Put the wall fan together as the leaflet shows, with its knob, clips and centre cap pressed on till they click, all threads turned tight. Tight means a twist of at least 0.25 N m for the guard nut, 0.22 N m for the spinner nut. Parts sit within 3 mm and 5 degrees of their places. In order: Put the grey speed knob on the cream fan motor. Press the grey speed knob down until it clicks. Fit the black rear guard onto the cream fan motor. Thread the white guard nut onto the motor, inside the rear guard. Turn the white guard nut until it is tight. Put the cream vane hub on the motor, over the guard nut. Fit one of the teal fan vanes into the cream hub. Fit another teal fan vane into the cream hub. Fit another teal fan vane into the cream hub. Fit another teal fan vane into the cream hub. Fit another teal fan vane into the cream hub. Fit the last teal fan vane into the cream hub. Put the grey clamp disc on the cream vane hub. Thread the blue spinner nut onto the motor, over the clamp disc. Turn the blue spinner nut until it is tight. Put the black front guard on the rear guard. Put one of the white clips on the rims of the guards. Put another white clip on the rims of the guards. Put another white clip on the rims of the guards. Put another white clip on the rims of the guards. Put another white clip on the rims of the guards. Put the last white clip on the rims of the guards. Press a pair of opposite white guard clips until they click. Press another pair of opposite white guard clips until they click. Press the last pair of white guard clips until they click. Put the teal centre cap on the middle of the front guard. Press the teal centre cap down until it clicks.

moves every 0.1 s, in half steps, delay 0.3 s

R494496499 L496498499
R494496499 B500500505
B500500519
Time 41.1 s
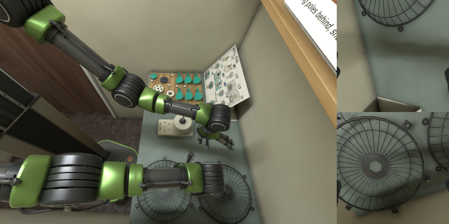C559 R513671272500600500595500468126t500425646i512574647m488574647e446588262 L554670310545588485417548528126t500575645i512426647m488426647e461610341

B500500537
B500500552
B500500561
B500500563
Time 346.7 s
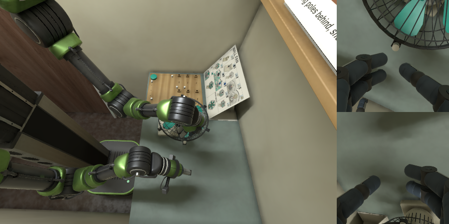C559 R511666279534594506408532521030t500476646i512523647m488523647e399658267 L520651314491599496593510535014t500516646i512485647m488485647e446639348

R497472501e496460500 L497472501e496464503
hold
hold
hold
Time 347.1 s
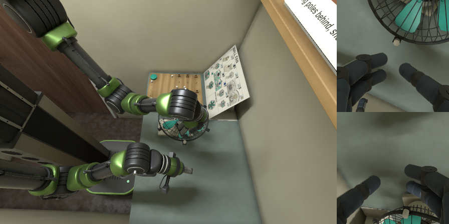C559 R511659279534594506408532521030t500476646i512523647m488523647e399650267 L520643314491599496593510535014t500516646i512485647m488485647e446631348

hold
L498500530500490500500t500502500i500498500m500497500
L497504562500480500500
L497516597500468500500
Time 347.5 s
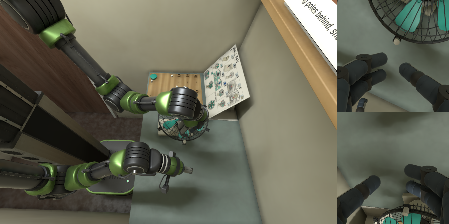C559 R511659279534594506408532521030t500476646i512523647m488523647e398649267 L520643314491599496593510535014t500516646i512485647m488485647e446631348

L497524620500460500500
L498532631501454498500
L497536636500452500500
L495538637502452501500
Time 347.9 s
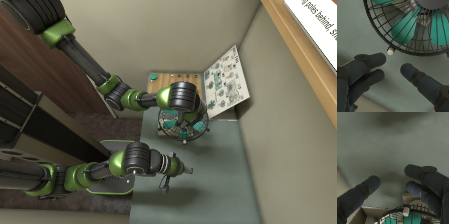C559 R511659278534594506408532521030t500476646i512523647m488523647e398649267 L520645326491599494587510548018t500518646i512483647m488482647e444633354

L492536638502452501500
L489534636503452499500
L486534637503454499500
L484536636503454499500
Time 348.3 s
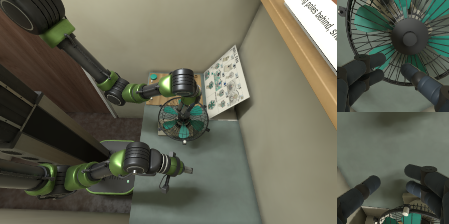C559 R511659279534594506408532521030t500476646i512523647m488523647e398649267 L520651348493599492571511569019t500518646i512483647m488482647e441638363

L482540635502454501500
L484546631500454500500
L485552630500456500500
L487560626502456501500
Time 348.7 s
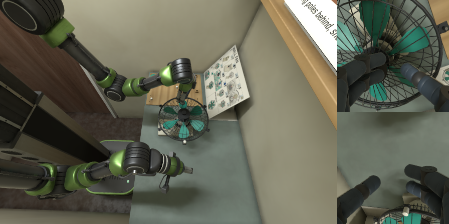C559 R511659279534594506408532521030t500476646i512523647m488523647e398649267 L518657369495600491551510585019t500518646i512483647m488482647e436641371

L488564624502456501500
L490568621503456499500
L491574617501456498500
L495578614502454496500
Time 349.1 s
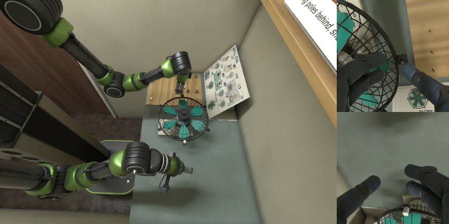C559 R511659279534594505408532521030t500476646i512523647m488523647e399649267 L517666390497599490528510595019t500518646i512483647m488482647e433642377

L497580611501454498500
L498580605503452499500
L498580600502452501500
L497582597502452501500
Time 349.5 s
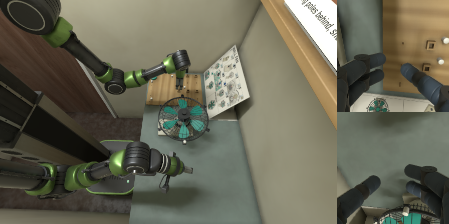C559 R511659279534594505408532521030t500476646i512523647m488523647e399649267 L516679409501599490503510599019t500518646i512483647m488482647e432642383

L494578594502454501500
L491568583502462501500
L490554567502470501500
L491534543501480498500
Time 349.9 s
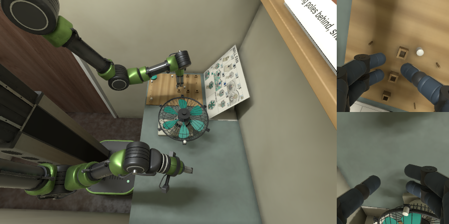C559 R511659279534594505408532521030t500476646i512523647m488523647e399649267 L516692425502600490477510597019t500518646i512483647m488482647e436640388

L493516521
hold
hold
hold
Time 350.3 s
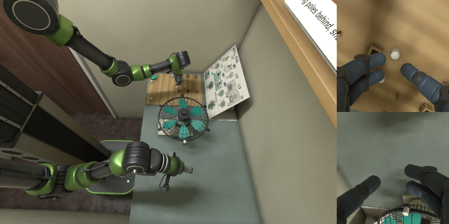C559 R511659279534594505408532521030t500476646i512523647m488523647e399649267 L515699433504600491464510593019t500518646i512483647m488482647e438639392

hold
hold
R498498499
L500498496
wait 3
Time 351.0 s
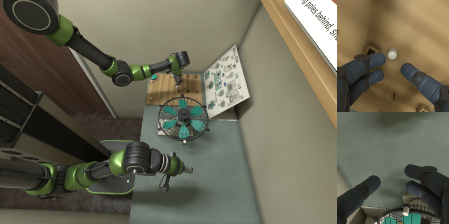C559 R511659279534594505408532521030t500476646i512523647m488523647e399649267 L515700434504600491464510593019t500518646i512483647m488482647e438639392

hold
L496524498
L496550498499502502500
L496564498
L498558499
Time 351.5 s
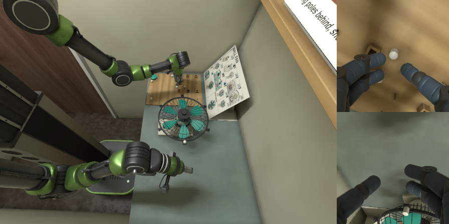C559 R511659279534594505408532521030t500476646i512523647m488523647e399649267 L515700433504600491464510593019t500518646i512483647m488482647e438639392

L498540499
hold
hold
hold
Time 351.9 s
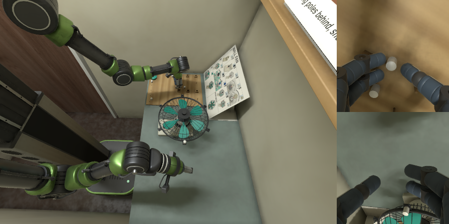C559 R511659279534594505408532521030t500476646i512523647m488523647e399649267 L515710433503600491464510593019t500518646i512483647m488482647e440638392

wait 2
Lt500494500i500506500m500506500
hold
Lt500494500i500506500m500506500
Lt500494499i500506499m500506499
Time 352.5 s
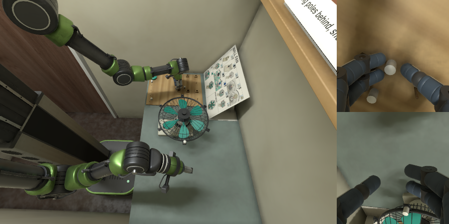C559 R511659279534594505408532521030t500476646i512523647m488523647e399649267 L515711433503600491464510593018t500518646i512483647m488482647e440638392

Lt500494499i500506499m500506499
Lt500498499i500502499m500502499
Lt500496498i500503498m500503498
hold
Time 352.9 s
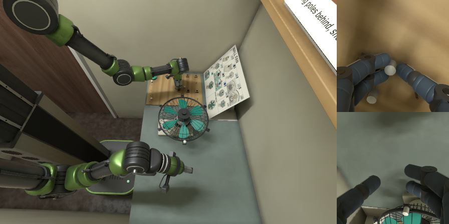C559 R511659279534594505408532521030t500476646i512523647m488523647e399649267 L515711433503600491464510593005t500511646i512490647m488489647e440638392

Li500503499m500503499
hold
hold
hold
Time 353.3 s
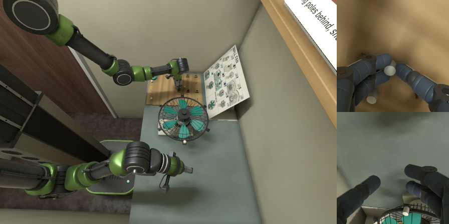C559 R511659279534594505408532521030t500476646i512523647m488523647e399649267 L515711433503600491464510593003t500511645i512490646m488490646e440638392

hold
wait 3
L500490500501492498500
L504476505502478496500
L510468507504458493500
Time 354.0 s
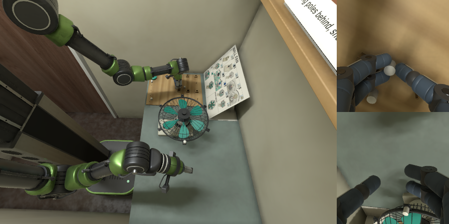C559 R511659279534594505408532521030t500476646i512523647m488523647e399649267 L515711433503600491464510593004t500511645i512490647m488490647e440638392

L518470509503438490500
L522478509501422489500
L525484508499412488500
L527486509499408488500
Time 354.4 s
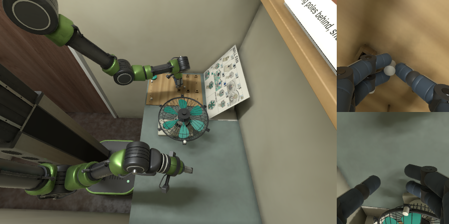C559 R511659279534594505408532521030t500476646i512523647m488523647e399649267 L517707434508599493448510585004t500511645i512490647m488490647e441637393

L526488507497408487500
L525488504497408489500
L525486499494410490500
L523484494491410491500
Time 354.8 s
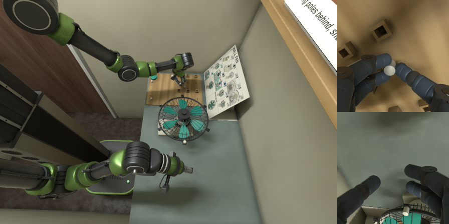C559 R511659279534594505408532521030t500476646i512523647m488523647e399649267 L522705436517599499415515550004t500511645i512490647m488490647e448633396

L524484488491410491500
L524482483490408493500
L523480478489408495500
L521478473486410497500
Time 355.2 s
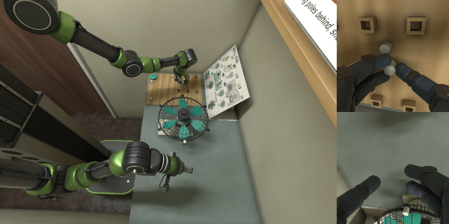C559 R511659279534594505408532521030t500476646i512523647m488523647e399649267 L526703435522598505402522502004t500511645i512490647m488490647e453628400

L519476467485410499500
L518472460485410499500
L517468455486408502500
L511464447487408504500
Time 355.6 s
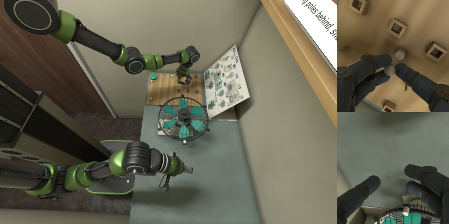C559 R511659279534594505408532521030t500476646i512523647m488523647e399649267 L530701432520597510414522454004t500511645i512490647m488490647e455625401

L507460443487408504500
L502454436488408505500
L496448433490408506500
L487440428490408506500
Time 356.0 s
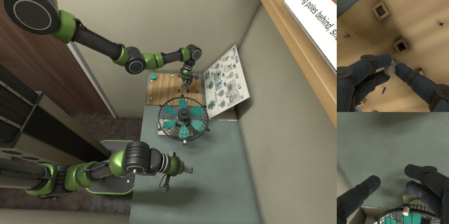C559 R511659279534594505408532521030t500476646i512523647m488523647e399649267 L533695424513598511448517416004t500511645i512490647m488490647e455626400

L478432425492408507500
L471424420493408505500
L467416416495406506500
L465416415495406504500
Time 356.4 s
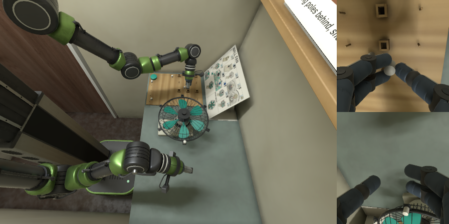C559 R511659279534594505408532521030t500476646i512523647m488523647e399649267 L532687413504599511495512401004t500511645i512490647m488490647e448632395

L466424413496406503500
L465436415497406501500
L464448416498408499500
L464458425498416499500
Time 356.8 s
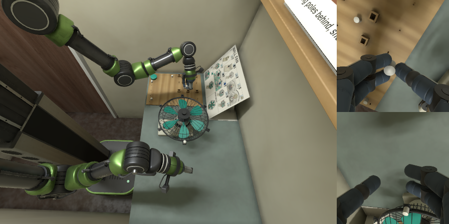C559 R511659279534594505408532521030t500476646i512523647m488523647e399649267 L527674400496599509545510411003t500511645i512490647m488490647e440638389

L467466438500430500500
L475476456500450500500
L484486474
hold
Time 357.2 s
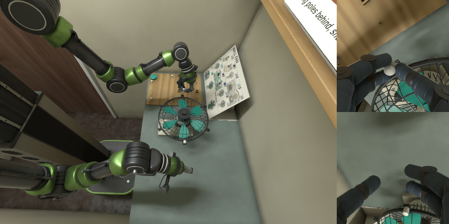C559 R511659279534594505408532521030t500476646i512523647m488523647e399649267 L521666388493600506581510441003t500511645i512490647m488490647e432642382

L496498495500496500500
hold
hold
hold
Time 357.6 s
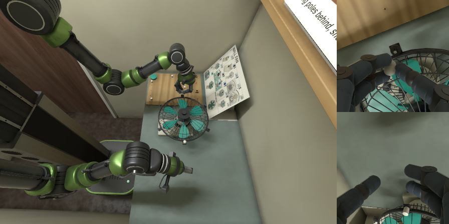C559 R511659279534594505408532521030t500476646i512523647m488523647e399649267 L520665385492600505587510452003t500511645i512490647m488490647e430643381

L499502502498500499500
L501506503
L502510505
L502512505498500499500
L502514505
L503514504497500496500
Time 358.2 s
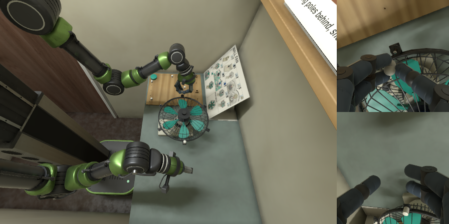C559 R511659279534594505408532521030t500476646i512523647m488523647e399649267 L520666385492600505587509452003t500511645i512490647m488490647e430643381

L503512504
L503512504497500496500
L503510504
L501510503
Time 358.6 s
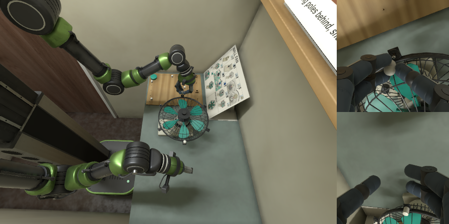C559 R511659279534594505408532521030t500476646i512523647m488523647e399649267 L520668386493600504587508452003t500511645i512490647m488490647e429644381

L499508502
L500506500
L498504499
L498502499
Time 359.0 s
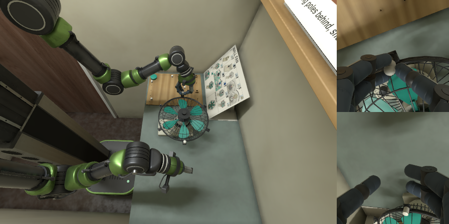C559 R511659279534594505408532521030t500476646i512523647m488523647e399649267 L521670386494600503587507452003t500511645i512490647m488490647e429644382

L498502499
L498504499
L498506499
L498506499
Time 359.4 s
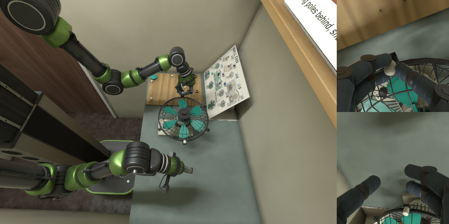C559 R511659279534594505408532521030t500476646i512523647m488523647e399649267 L521671386494600503587507452003t500511645i512490647m488490647e429644382

L498506499
L497504501
hold
L497502501
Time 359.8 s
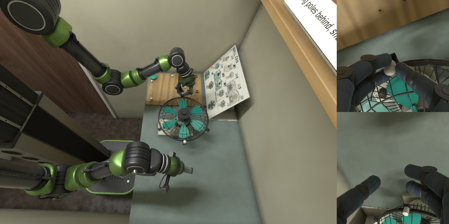C559 R511659279534594505408532521030t500476646i512523647m488523647e399649267 L521672386494600503587506452003t500511645i512490647m488490647e428644381

L498500499
hold
hold
Lt500497499i500502499m500502499
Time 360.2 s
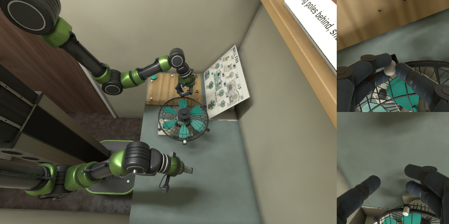C559 R511659279534594505408532521030t500476646i512523647m488523647e399649267 L521673386494600503587506452003t500511645i512490647m488490647e428644381

Lt500500499i500500499m500499499
Lt500504500i500497500m500496500
Lt500505500i500496500m500496500
Lt500505500i500496500m500496500
Lt500503500i500496500m500497500
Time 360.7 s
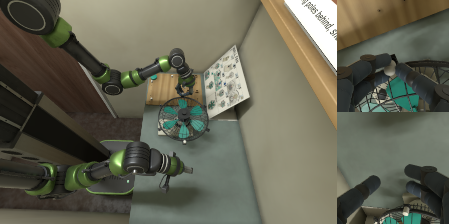C559 R511659279534594505408532521030t500476646i512523647m488523647e399649267 L521673386494600503587506452006t500512645i512489646m488488646e428644381

Lt500501500i500498500m500499500
L498496499
L499486502500502500500i500501500
L501464507500510500500
L507458517501526498500
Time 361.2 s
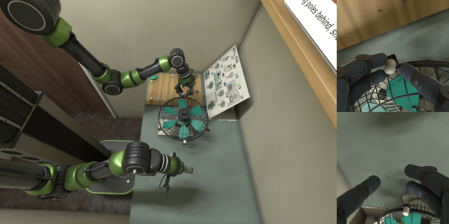C559 R511659279534594505408532521030t500476646i512523647m488523647e399649267 L521673386494600503587506452015t500516645i512484646m488485646e428644381

L514472534500552496500
L521498547502574496500
L527520557503588495500
L532534557505594496500
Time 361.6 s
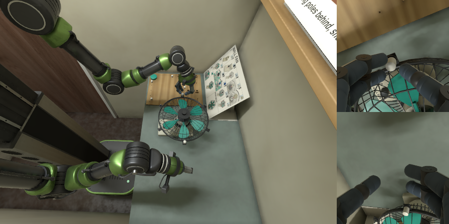C559 R511659279534594505408532521030t500476646i512523647m488523647e399649267 L522668388495600503583506445014t500516645i512485646m488485646e431643383

L534544556505596494500
L535552550505596494500
L535560545506596492500
L535566541508596493500
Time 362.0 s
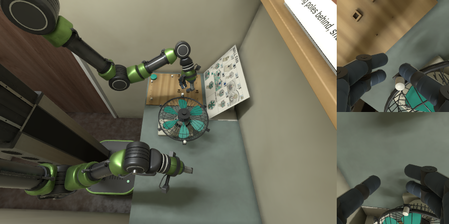C559 R511659279534594505408532521030t500476646i512523647m488523647e399649267 L527671397499600507549506413014t500516645i512485646m488485646e439639388

L534570538510596494500
L532568534509598496500
L528564533511596497500
L520556531511596497500
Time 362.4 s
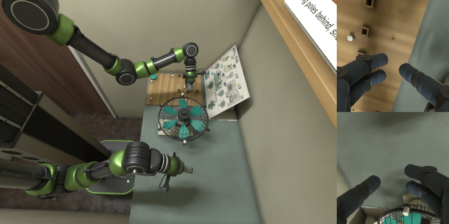C559 R511659279534594505408532521030t500476646i512523647m488523647e399649267 L533682404507599509499509400014t500516645i512485646m488485646e448633392

L514548530512596499500
L507538530512596499500
L500528531511596501500
L493520535512596502500
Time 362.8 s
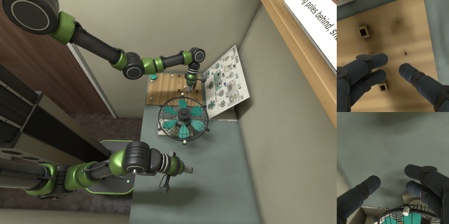C559 R511659279534594505408532521030t500476646i512523647m488523647e399649267 L538692410514599509449515416014t500516645i512485646m488485646e457626395

L491514536512596504500
L488510537512596504500
L485506537511596505500
L482502540511596505500
